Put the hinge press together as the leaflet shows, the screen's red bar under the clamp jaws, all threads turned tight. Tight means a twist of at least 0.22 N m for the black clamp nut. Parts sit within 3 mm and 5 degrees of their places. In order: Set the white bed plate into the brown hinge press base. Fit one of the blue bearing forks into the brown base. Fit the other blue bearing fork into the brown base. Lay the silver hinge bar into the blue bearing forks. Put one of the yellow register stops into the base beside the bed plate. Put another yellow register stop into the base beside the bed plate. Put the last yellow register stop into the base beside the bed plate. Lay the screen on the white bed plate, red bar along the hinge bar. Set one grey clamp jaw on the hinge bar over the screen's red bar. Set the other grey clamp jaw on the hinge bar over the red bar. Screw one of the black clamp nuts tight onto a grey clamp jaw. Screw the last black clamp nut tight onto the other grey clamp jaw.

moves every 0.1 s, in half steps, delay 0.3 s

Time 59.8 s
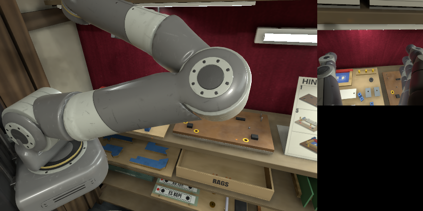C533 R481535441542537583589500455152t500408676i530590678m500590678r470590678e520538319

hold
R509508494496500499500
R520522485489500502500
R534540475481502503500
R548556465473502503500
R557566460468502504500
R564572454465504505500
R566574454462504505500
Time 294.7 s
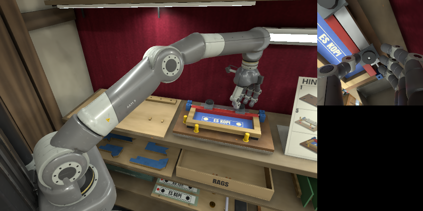C533 R590622434502600502575497566044t500465676i530532678m500532679r470533678e501553387

R500504497500412500500t500503500m500497500
R500502497500440500500t500506500i500494500m500494500r500495500
Ri500495500m500495500r500495500
R500500500i500495500
R500500500500500500500t500504499i500500499m500498499r500499499
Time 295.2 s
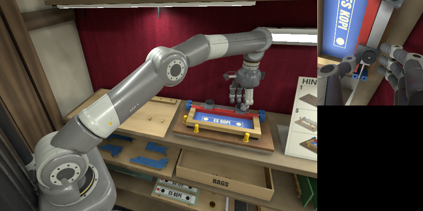C533 R590622434500600503498497600040t500468676i530531678m500530678r470531678e503554384

Rt500508497i500498499m500496498r500498499
R500500500500502500500t500512496i500497499m500493498r500496499
R497500500500530500500r500496499
R497498500500566500500i500496499m500492498r500496499
R496498499500584500500t500510497m500491498
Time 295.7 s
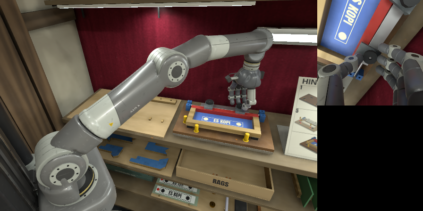C533 R590622433500600503488497599032t500472676i530526677m500527678r470526677e504555383

R494498501500588500500m500490498r500498500
R496498502500590500500
R495498504500590500500t500510497i500499500
R495498504500588500500m500489497r500499500
R495498504500584500500i500499500
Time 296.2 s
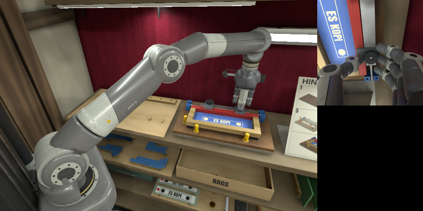C533 R590622433502600503552497586031t500474675i530522676m500528678r470521677e501552385

R496500502502558501500
R498500503
R499498502500504500500
hold
hold
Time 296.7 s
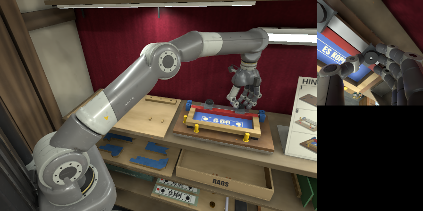C533 R589622433503600502594497534031t500475675i530521676m500529679r470520677e499551388

R499500502t500508498i500499500m500489497r500499500
Rt500503499m500495499
Rt500499500i500501500m500501500r500501500
R500500503t500498500i500503500m500502500r500503500
Rt500497500i500504500m500503500r500504500
Rt500497500i500504500m500503500r500504500
Rm500502500
Rt500498500i500502500m500499500r500503500
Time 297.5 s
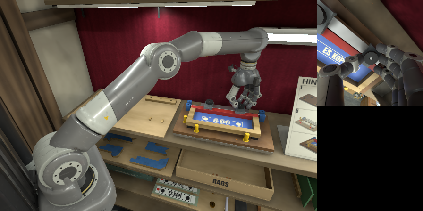C533 R589622434503600501594497533035t500472675i530523676m500531679r470522677e499551388

Rt500497500i500504501r500505501
R502500501t500495500i500507501m500500499r500507501
R505500503t500497500i500505501m500500499r500505501
R503502502501498498500t500497500i500504501r500504501
R500504500502496497500t500502500i500499501m500497500r500499501
R498502499t500504499i500499500m500498500r500498500
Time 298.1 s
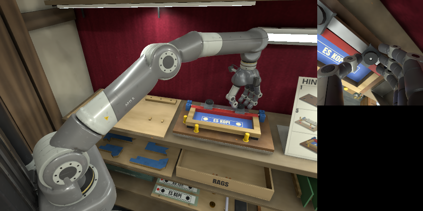C533 R589622434503600501594497533040t500469676i530528677m500531679r470528677e499552388

R498502499t500501500i500499500r500498500
R500502500498498499500t500506499i500497499m500497499r500497499
Rt500500501i500499500m500498500r500498500
R498498499500500500500t500502500i500499500
Rt500509497i500495499m500495499r500495499
